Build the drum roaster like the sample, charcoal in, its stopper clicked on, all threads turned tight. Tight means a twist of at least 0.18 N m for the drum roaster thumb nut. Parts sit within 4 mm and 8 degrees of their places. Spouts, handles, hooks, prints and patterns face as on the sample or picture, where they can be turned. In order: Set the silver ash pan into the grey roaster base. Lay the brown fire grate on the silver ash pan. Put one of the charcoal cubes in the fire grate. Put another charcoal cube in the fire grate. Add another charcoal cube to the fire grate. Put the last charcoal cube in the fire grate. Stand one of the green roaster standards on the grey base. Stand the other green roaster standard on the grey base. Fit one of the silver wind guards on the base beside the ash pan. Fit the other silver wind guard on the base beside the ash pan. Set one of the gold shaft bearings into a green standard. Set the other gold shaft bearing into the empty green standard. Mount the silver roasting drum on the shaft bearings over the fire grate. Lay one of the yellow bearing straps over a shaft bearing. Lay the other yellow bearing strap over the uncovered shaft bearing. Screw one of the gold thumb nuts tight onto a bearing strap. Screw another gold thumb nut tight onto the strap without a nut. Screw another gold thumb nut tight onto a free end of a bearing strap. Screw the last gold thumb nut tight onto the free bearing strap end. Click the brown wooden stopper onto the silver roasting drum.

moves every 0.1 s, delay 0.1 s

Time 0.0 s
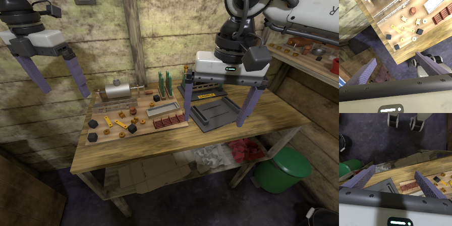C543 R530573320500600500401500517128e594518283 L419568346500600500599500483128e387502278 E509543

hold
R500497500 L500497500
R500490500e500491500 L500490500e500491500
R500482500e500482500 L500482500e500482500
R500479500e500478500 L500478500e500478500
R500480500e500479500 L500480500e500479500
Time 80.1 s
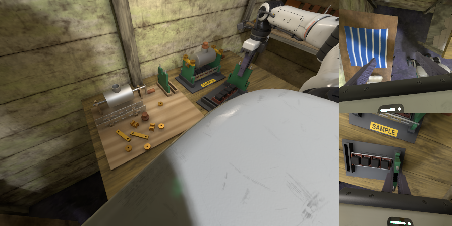C550 R592610404500600500576500565011e600539329 L360565231500600500570500572128e398499166 E454550

R499503500
R499503500
R499504500
R500503500
hold
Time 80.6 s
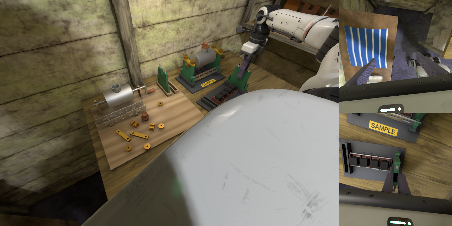C550 R592613404500600500576500565011e599539329 L360565231500600500570500572128e398499166 E454550

hold
R500500500500500500510
hold
hold
hold
R500493500
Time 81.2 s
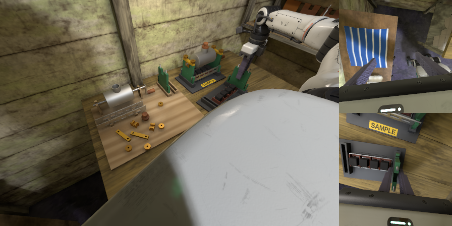C550 R592613404500600500576500565021e599539329 L360565231500600500570500572128e398499166 E454550

R500481500
R499468500
R497458499
R484461499500500500507
R466474499500501500500
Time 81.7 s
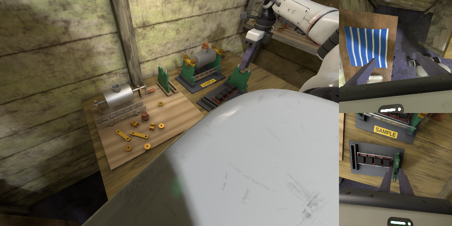C550 R591598404500600501576500565021e600538329 L360565231500600500570500572128e398499166 E454550

R454485500500502499500
R449490500499503499500
R448493499499503500500
R449494499500502501500
R449493499500502501500
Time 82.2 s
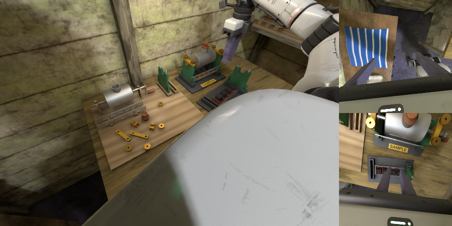C550 R565591404501600500579499562028e593538334 L360565231500600500570500572128e398499166 E454550

R449493499500503500500
R449493499500503500500
R449493499500502500500e472496515 Le500500500
R450493499499502500500e470493513
R450493500500502501500e468495514
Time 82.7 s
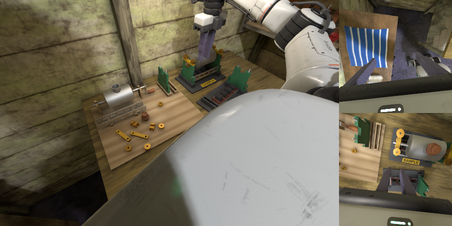C550 R537587403501600500581499558028e580538343 L360565231500600500570500572128e398499166 E454550

R449494500500503501500
R449496499500503500500
R449499499500502500500
R449504499500502500500
R453512500500502500500
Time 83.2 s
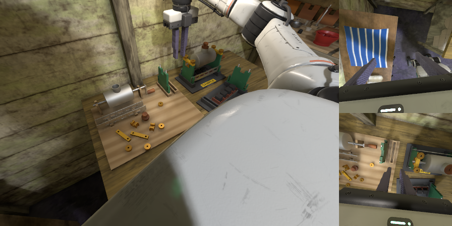C550 R509585403500600500584500554028e560536349 L360565231500600500570500572128e398499166 E454550

R460524500501502501500
R472529500501502501500
R486527500
R495518500
R499508500
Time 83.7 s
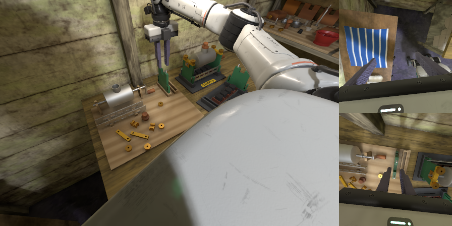C550 R493597403500600500586500551028e546540350 L360565231500600500570500572128e398499166 E454550

hold
hold
hold
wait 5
R501510500
R501519500
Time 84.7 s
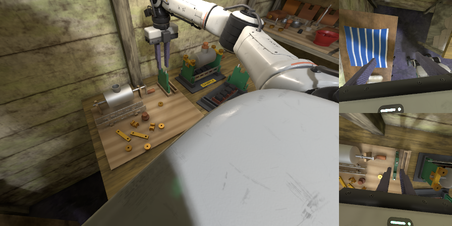C550 R493598403500600500586500551028e547541351 L360565231500600500570500572128e398499166 E454550

R501525500
R500525500
R500524500
R499520500
R499511500
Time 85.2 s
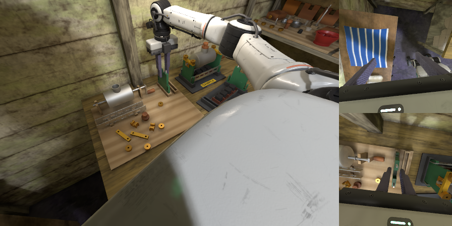C550 R494610403500600500586500551028e547545350 L360565231500600500570500572128e398499166 E454550

R500503500
hold
R501500500500500500472
hold
R500500500
hold
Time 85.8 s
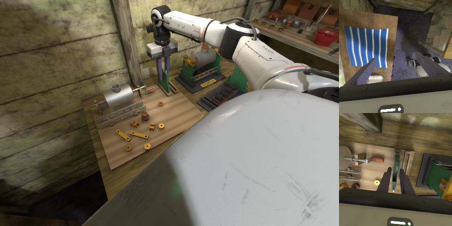C550 R494613403500600500586500551016e547547350 L360565231500600500570500572128e398499166 E454550

hold
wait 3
R500494500
R500485500
R503475499
R508468495500499500500
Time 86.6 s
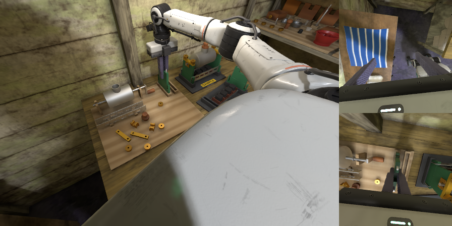C550 R494611403500600500586500551011e547546350 L360565231500600500570500572128e398499166 E454550

R521472489500498500500
R537484481500497500500
R547495476499497500500
R550499473499496500500
R550499473499496500500
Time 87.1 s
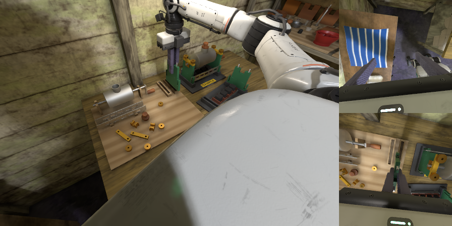C550 R508600395500600501584500555011e566542348 L360565231500600500570500572128e398499166 E454550

R549499473499496500500
R549500474499496500500
R550500474499496499500
R550500473499496499500
R548500474499496500500
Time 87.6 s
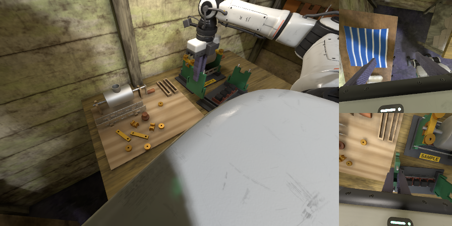C550 R535601381500600501579500561011e594539334 L360565231500600500570500572128e398499166 E454550

R541503478499497500500e532493468
R529508485499498500500
R516508492
R506504496
hold
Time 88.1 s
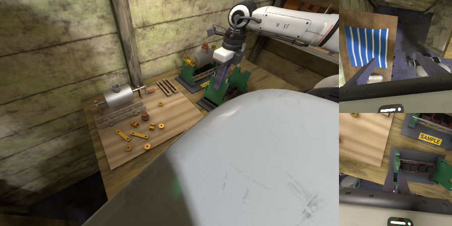C550 R554604371499600500576500565011e608536319 L360565231500600500570500572128e398499166 E454550

R500499500
hold
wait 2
R500500500
R500502500
R501504500
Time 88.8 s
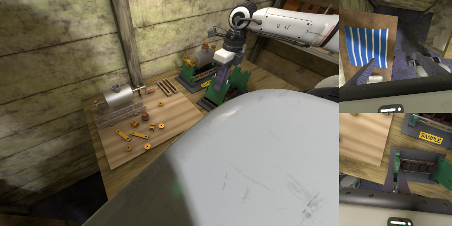C550 R554604371500600500576500565011e608536319 L360565231500600500570500572128e398499166 E454550

R501504500501499500500
R500504500
R500504499
R500504499
R500504500
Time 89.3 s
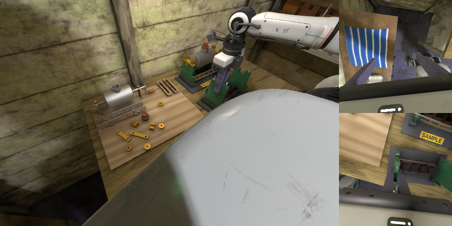C550 R554608371500600500575500566011e608536319 L360565231500600500570500572128e398499166 E454550

R500504500
R500504500500500499500
R500504500
R500504500
R500504500
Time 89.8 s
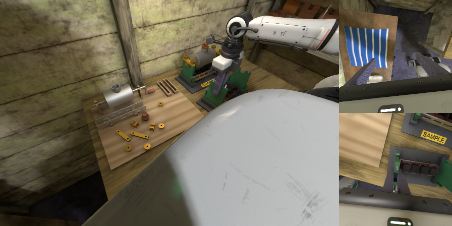C550 R554610371501600500576500566011e608536319 L360565231500600500570500572128e398499166 E454550

R500504500
R500505500
R500505500
R500503500
hold
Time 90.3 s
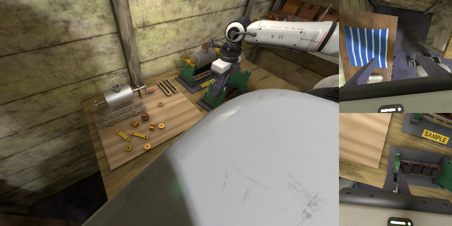C550 R554613371500600500576500566011e608536320 L360565231500600500570500572128e398499166 E454550

hold
R501501500500500500510
hold
hold
hold
hold
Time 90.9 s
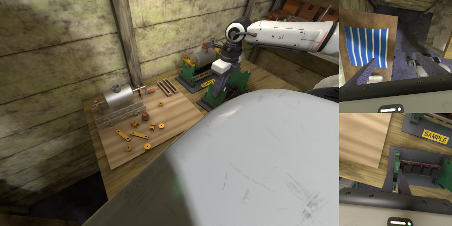C550 R554614371500600500576500566021e608535319 L360565231500600500570500572128e398499166 E454550

hold
R499498500
R499487500
R500473500
R500460500
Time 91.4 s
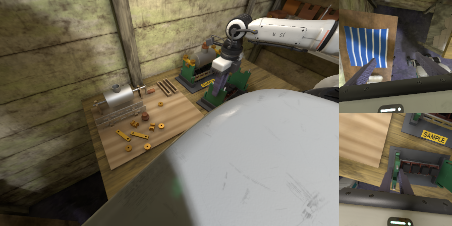C550 R554610371500600500576500566021e608535319 L360565231500600500570500572128e398499166 E454550

R497454499500499500497
R482466497500493500500
R464483494499487500500
R455498492499483499500
R453507491500482500500
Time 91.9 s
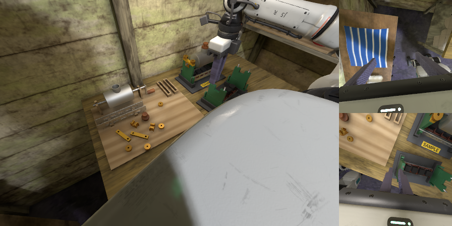C550 R544593369500600500566500575018e605536323 L360565231500600500570500572128e398499166 E454550

R453512490500482500500
R453513491500482500500
R453513491500482501500
R453513491500482501500
R453512491500482500500e465506521
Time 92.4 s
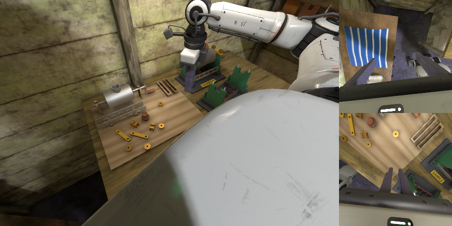C550 R518600364500600500537499593018e590541337 L360565231500600500570500572128e398499166 E454550

R453512491500483500500
R453512492500483501500
R454513491500482501500
R454513491500482501500
R453513491500482500500
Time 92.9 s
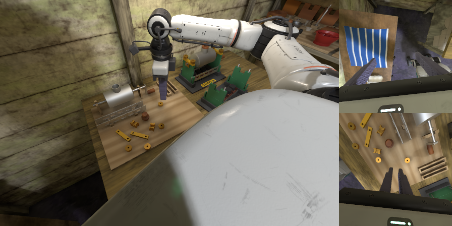C550 R492606359500600500503500600018e568545347 L360565231500600500570500572128e398499166 E454550

R453513491500482500500
R453512491500482501500
R454512491500483501500
R454512492500483501500
R453513492500482501500
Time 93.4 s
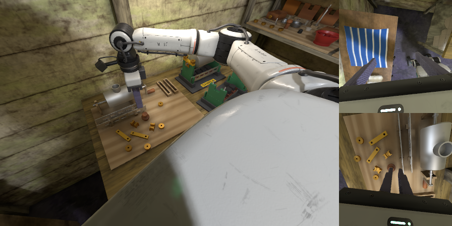C550 R466614354501600500470501595018e543549350 L360565231500600500570500572128e398499166 E454550

R456513492501483501500
R467515493501488501500
R480515496500492501500
R491509499
R497503500
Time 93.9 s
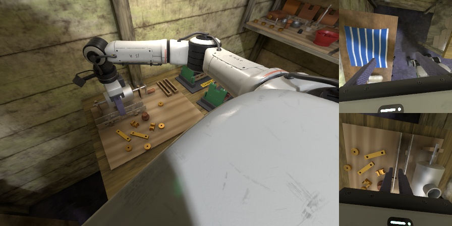C550 R449621351500600499448501586018e524553346 L360565231500600500570500572128e398499166 E454550

hold
hold
hold
R501510500
R501520500
R500524500
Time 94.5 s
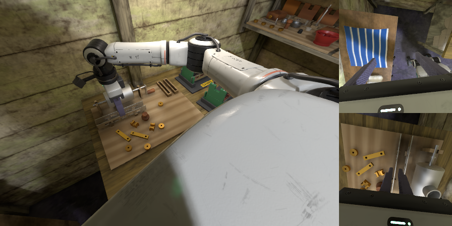C550 R449623351500600500448500586018e524554346 L360565231500600500570500572128e398499166 E454550

R500522500
R500513500
R500504500
hold
R500500500500500500482
hold
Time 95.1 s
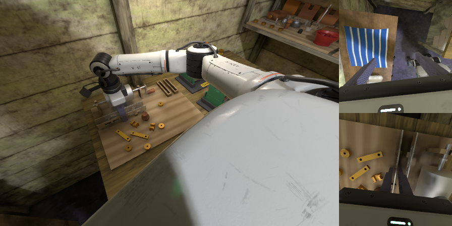C550 R449632351500600500448500586018e523557345 L360565231500600500570500572128e398499166 E454550

hold
hold
hold
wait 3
R500498500
R500489500
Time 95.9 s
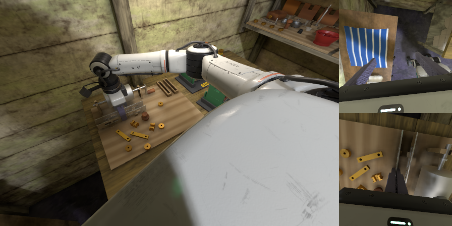C550 R449632351500600500448500586003e523557345 L360565231500600500570500572128e398499166 E454550

R502479501
R513473505
R526472510500499500500
R539479515500498500500
R546487518500498499500
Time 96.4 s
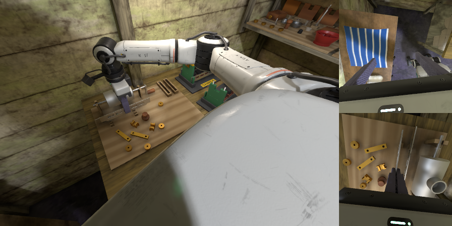C550 R456620354499600500447499585003e530553348 L360565231500600500570500572128e398499166 E454550

R549492519500498499500
R550493519500498499500
R550492519499498500500
R549492519499498500500
R549492520500498499500
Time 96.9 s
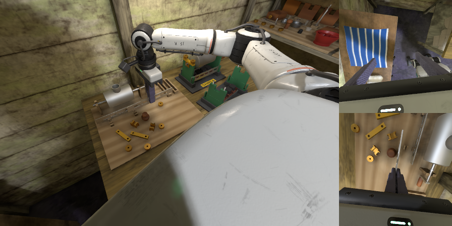C550 R484615365499600500444500583003e555549349 L360565231500600500570500572128e398499166 E454550

R550492520500498499500
R550492519500498499500
R549492519500498500500
R549492519500498500500
R549492519500498499500
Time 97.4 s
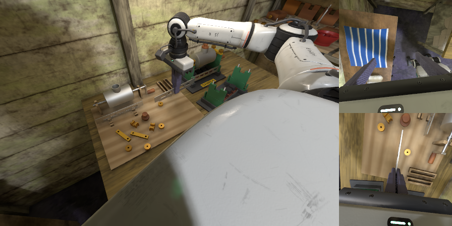C550 R511611375499600500441500581003e577545344 L360565231500600500570500572128e398499166 E454550

R549492519500498499500
R549492520500498500500
R550492520500498500500
R550493519500498499500
R550494519500498499500
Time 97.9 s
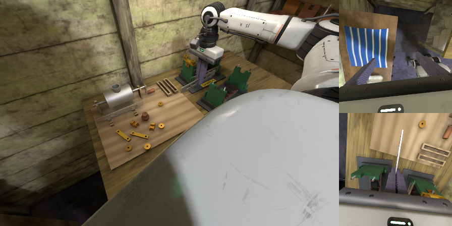C550 R538607386499600500437500578003e592541335 L360565231500600500570500572128e398499166 E454550

R549496520
R547504519501498500500
R543512517
R530519511500499499500
R515520506
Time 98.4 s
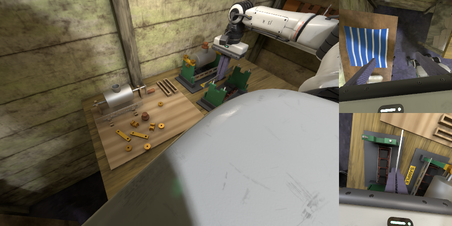C550 R563609396499600500435500576003e599538330 L360565231500600500570500572128e398499166 E454550

R505513502
hold
hold
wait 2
R500501500
R500503500
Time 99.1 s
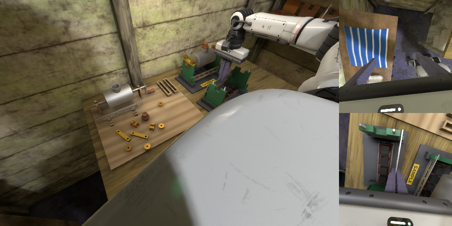C550 R566614396500600500435500576003e599538330 L360565231500600500570500572128e398499166 E454550

R500505500
R500505500
R500504500
R500504500
R500505500
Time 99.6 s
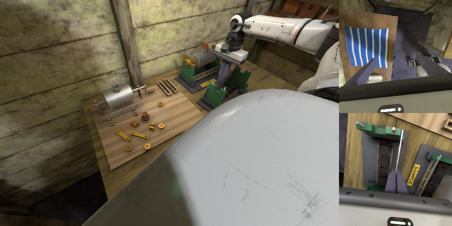C550 R566616396500600500435500576003e599539330 L360565231500600500570500572128e398499166 E454550

R500505500
R500505500
R500505500
R499504500
R499504500
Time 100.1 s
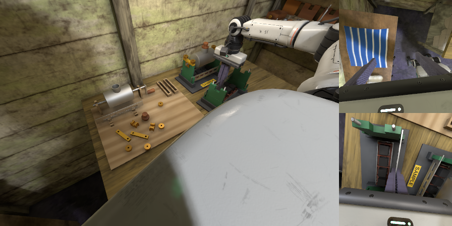C550 R566620396500600500435500576003e598539330 L360565231500600500570500572128e398499166 E454550

R500505499
R500505499
R500504500
R500504500
R500505500
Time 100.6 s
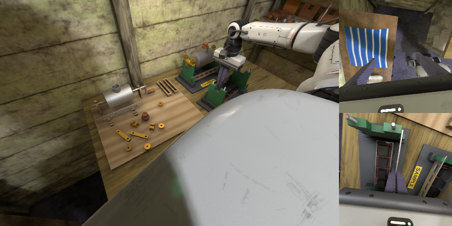C550 R566622396500600500435500576003e598539331 L360565231500600500570500572128e398499166 E454550

R500505500
R500503500
R500501500
hold
hold
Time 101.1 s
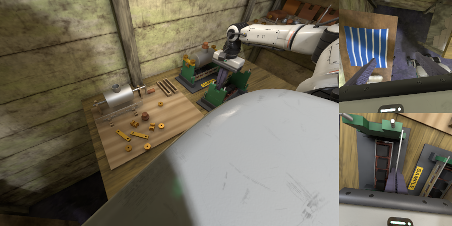C550 R566625396500600500435500576003e598540331 L360565231500600500570500572128e398499166 E454550

R500500500500500500511
hold
hold
hold
R500497500
R500486500
